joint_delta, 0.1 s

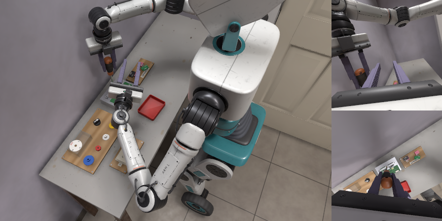R joints 97 -9 -86 52 91 -95 100, 526 81 988, 6 0 -100, -62 -78 -4, 33. L joints 9 49 -26 122 -55 28 -85, 430 46 1018, 37 -93 5, -91 -37 -20, 46. Torso joints 348. Base. Camera -59 656 1887, 25 -47 -85, -88 -47 -1

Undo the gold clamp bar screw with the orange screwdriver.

R504496487487517507221468 L502501500500500500503500 T499
